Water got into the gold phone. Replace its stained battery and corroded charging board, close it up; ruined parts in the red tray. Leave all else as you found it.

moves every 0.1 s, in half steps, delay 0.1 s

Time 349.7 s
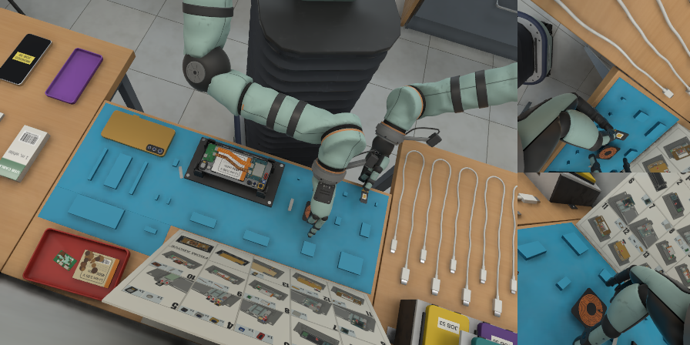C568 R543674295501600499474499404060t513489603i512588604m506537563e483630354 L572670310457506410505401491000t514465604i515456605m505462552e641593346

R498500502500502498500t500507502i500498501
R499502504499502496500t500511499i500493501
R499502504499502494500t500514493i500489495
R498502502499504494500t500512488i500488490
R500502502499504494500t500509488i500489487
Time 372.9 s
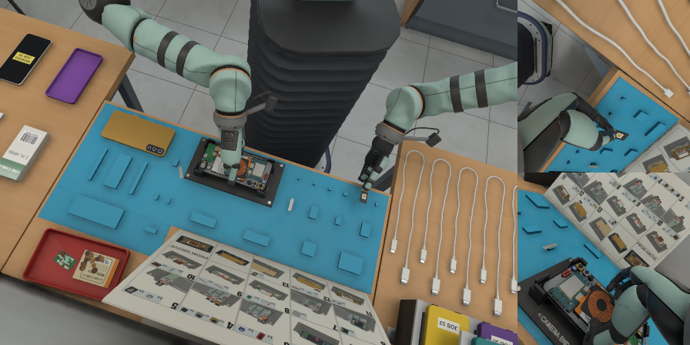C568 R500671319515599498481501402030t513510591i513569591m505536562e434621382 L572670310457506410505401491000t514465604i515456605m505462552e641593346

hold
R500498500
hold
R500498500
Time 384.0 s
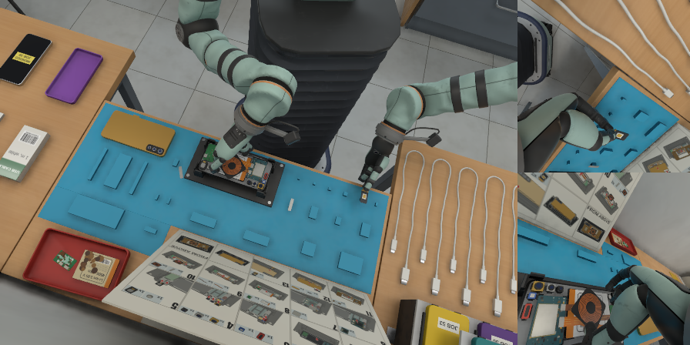C568 R496666320502600502418503443044t514502600i512580602m505537562e474644391 L572670310457506410505401491000t514465604i515456605m505462552e641593346

Rt501488503i501506503
Rt499494500i501503500
Rt499497500
hold
Rt499507501i500498501
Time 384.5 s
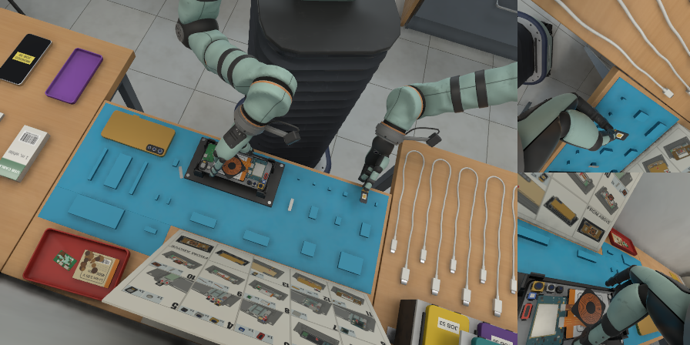C568 R496666320502600502418503443061t513489603i513589604m505537562e474644391 L572670310457506410505401491000t514465604i515456605m505462552e641593346

R500498502t500512501i500492501
Rt500513501i500489501
Rt500510500i500488500
Rt500507500i500488500
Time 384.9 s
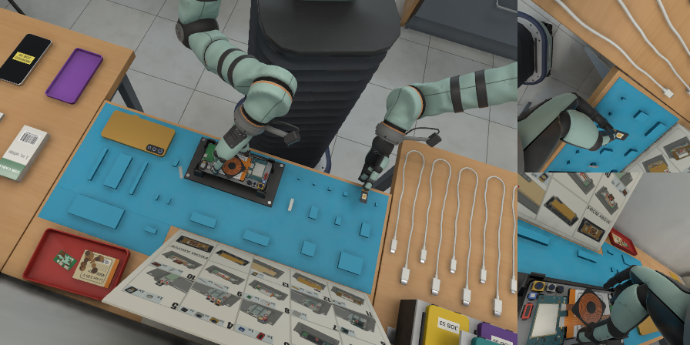C568 R496666320502600502418503443041t513503605i513577605m505537562e474644391 L572670310457506410505401491000t514465604i515456605m505462552e641593346

Rt500507500i500487500
Rt500510500i500494500
Ri500495500
Rt500502500i500496500
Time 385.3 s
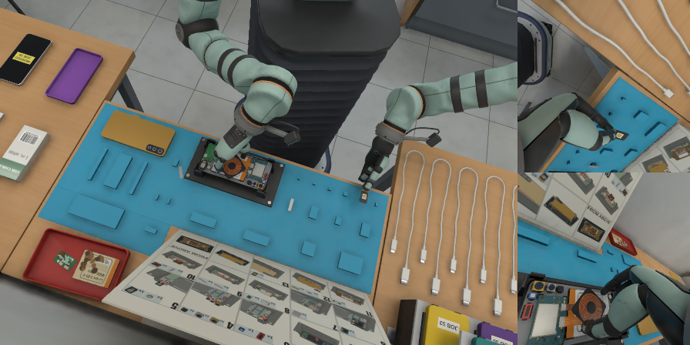C568 R496666320502600502418503443026t513513605i513567605m505537562e474644391 L572670310457506410505401491000t514465604i515456605m505462552e641593346

Rt501513498i501482497m500500498
Rt500502500i500499500m500500501
Rt501511498i501492498m500500499
Rt499496500i499508501m500500501
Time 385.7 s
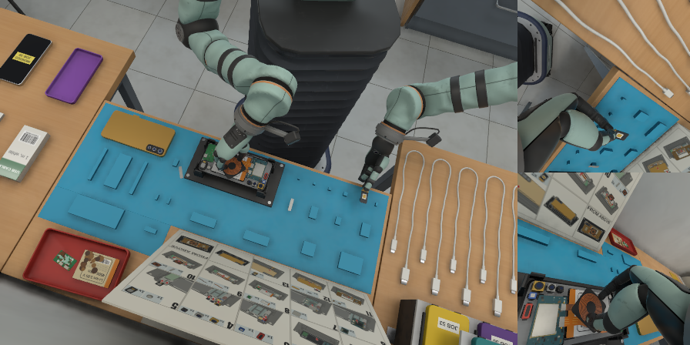C568 R496666320502600502418503443015t513519604i513558605m505536562e474644391 L572670310457506410505401491000t514465604i515456605m505462552e641593346

hold
Rt499494501
hold
hold
hold
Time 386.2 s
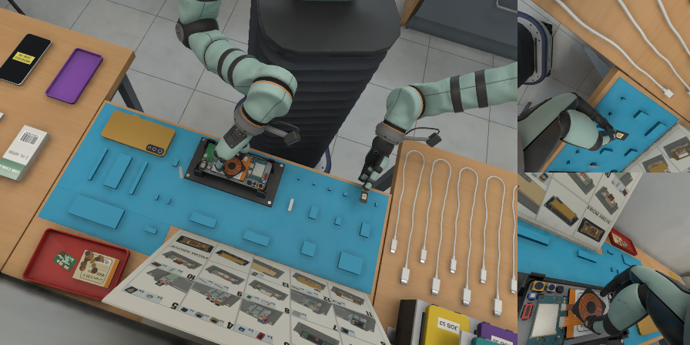C568 R496666320502600502418503443022t512515605i513564605m505536562e474644391 L572670310457506410505401491000t514465604i515456605m505462552e641593346

R500500502
hold
hold
R498498500
hold
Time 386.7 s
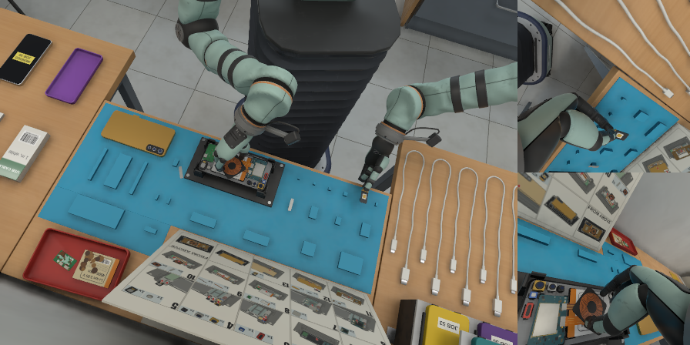C568 R496666320502600502418503443022t512515605i513564605m505536562e474644391 L572670310457506410505401491000t514465604i515456605m505462552e641593346

hold
R500500502
hold
hold
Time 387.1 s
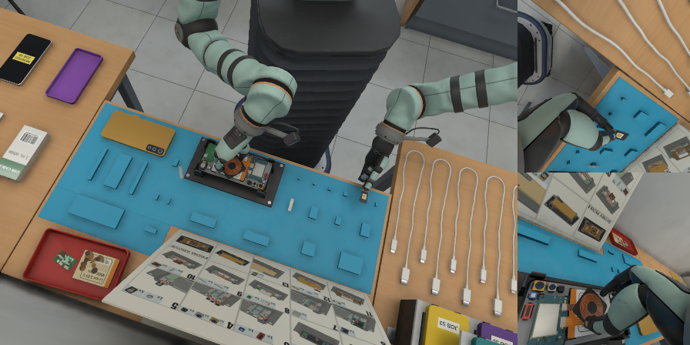C568 R496666320502600502418503443022t512515605i513564605m505536562e473644391 L572670310457506410505401491000t514465604i515456605m505462552e641593346

hold
R498498502
R500500502
R500500502e493498495
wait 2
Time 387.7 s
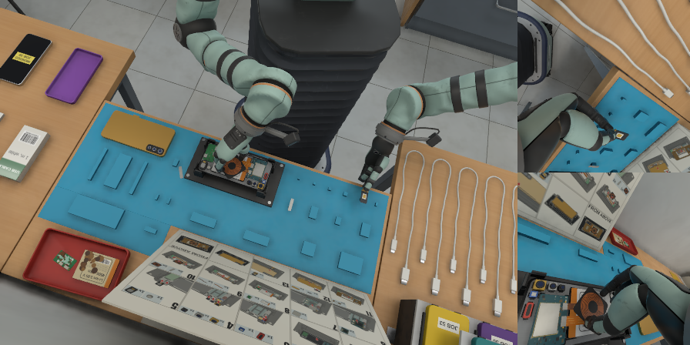C568 R496667320502600502418503443022t512515605i513564605m505536562e472644391 L572670310457506410505401491000t514465604i515456605m505462552e641593346

hold
R500500502500502500500
R500504502
R500504500
hold
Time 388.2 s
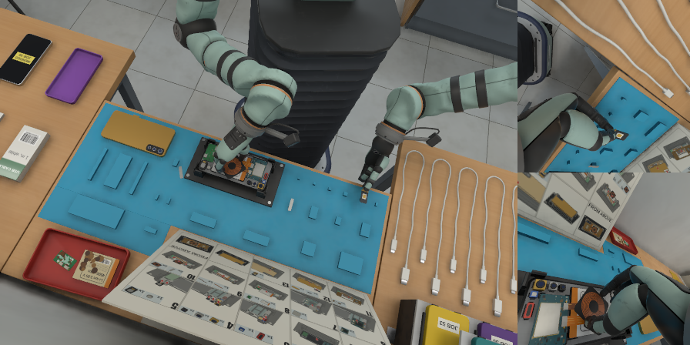C568 R496668320502600502417503444022t512515605i513564605m505536562e473644391 L572670310457506410505401491000t514465604i515456605m505462552e641593346

R500500502
hold
hold
R500500502498500500500
R500500502497500503500
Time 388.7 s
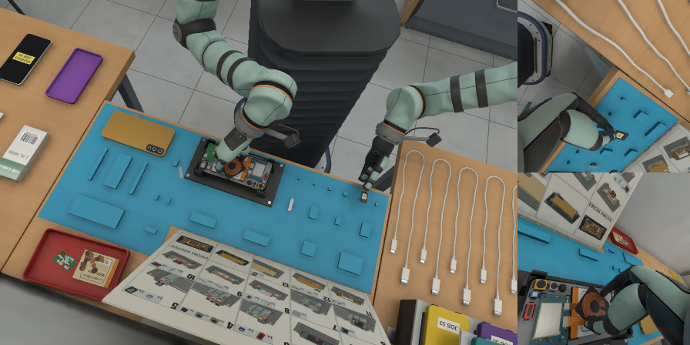C568 R496668320502600501417502444022t512515605i512564605m505536562e472644391 L572670310457506410505401491000t514465604i515456605m505462552e641593346

hold
hold
hold
R498500500
R496500501502500500500
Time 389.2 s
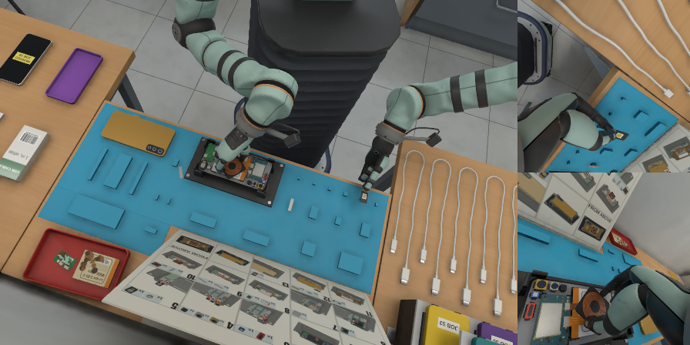C568 R496668320501600500417501444022t512515605i512564605m505536562e472644391 L572670310457506410505401491000t514465604i515456605m505462552e641593346

R496500501t501500500
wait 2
Rt500505500i500496500
hold
Rt500501500i500499500
R498502502t501506499i501496499m500500499
Rt501510498i501492498m500500497
Ri501491499
Rt501512498i501490499m500500497
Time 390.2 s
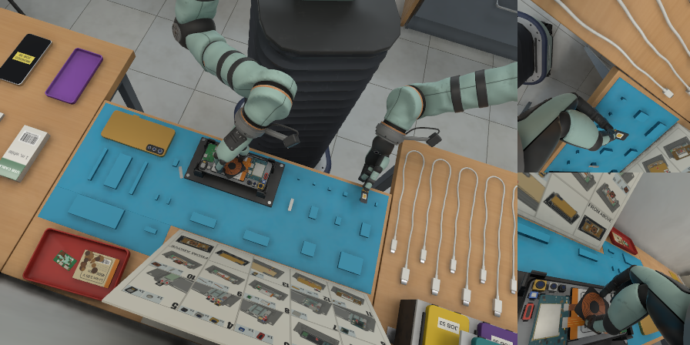C568 R496668320501600501417502444020t513516604i513562605m505537560e472644391 L572670310457506410505401491000t514465604i515456605m505462552e641593346

Ri501489498m500500497
hold
Rm500500497
hold
hold
